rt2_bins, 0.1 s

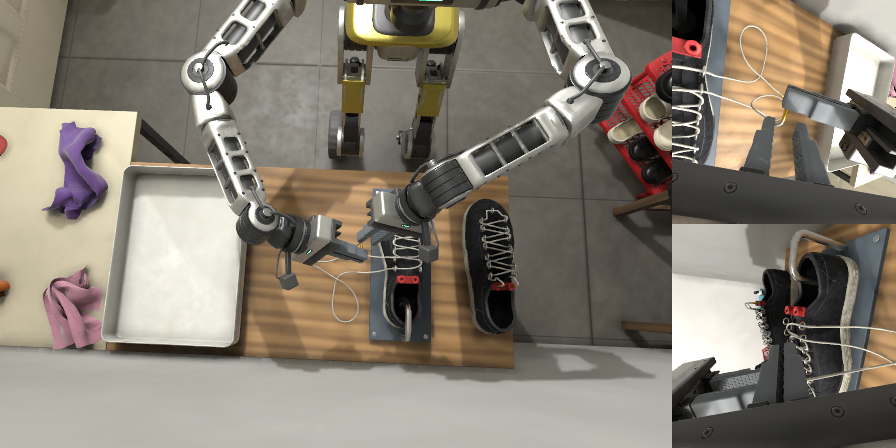R 596 -96 1045, 17 86 -47, 29 -50 -81, 3. L 561 -79 1057, 29 -50 -82, -7 -86 50, 20. Base. Camera 687 -129 1866, -18 -2 -98, -5 100 -1

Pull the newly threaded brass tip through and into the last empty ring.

0 128 128 128 128 128 128 255 128 128 128 128 128 128 208 128 128 128
